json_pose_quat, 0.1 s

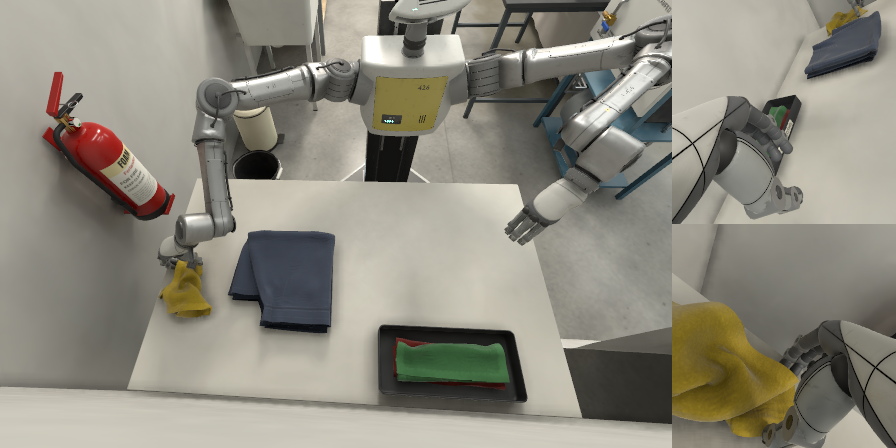R 640 -691 20, 0 -2 -100, 4 -100 2, 67, tips 12 9 134, 25 92 136, 6 93 135, -12 93 131. L 595 240 223, 7 -8 -99, -63 77 -10, 40, tips 14 -23 134, 25 -79 135, 7 -79 135, -11 -79 131. Base. Camera 984 -165 919, -48 -6 -87, -5 100 -4
{"right": {"position": [0.640, -0.691, 0.020], "rotation": [0.011, 1.000, 0.021, 0.000], "gripper": 0.067, "thumb": [0.012, 0.009, 0.134], "index": [0.025, 0.092, 0.136], "middle": [0.006, 0.093, 0.135], "ring": [-0.012, 0.093, 0.131]}, "left": {"position": [0.595, 0.240, 0.223], "rotation": [0.019, -0.337, 0.940, -0.047], "gripper": 0.040, "thumb": [0.014, -0.023, 0.134], "index": [0.025, -0.079, 0.135], "middle": [0.007, -0.079, 0.135], "ring": [-0.011, -0.079, 0.131]}, "base": [0.000, 0.000, 0.000]}

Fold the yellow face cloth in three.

{"right": {"position": [0.640, -0.691, 0.015], "gripper": 0.068, "index": [0.025, 0.093, 0.136], "ring": [-0.011, 0.093, 0.131]}, "left": {"position": [0.596, 0.240, 0.223], "thumb": [0.014, -0.022, 0.134]}}
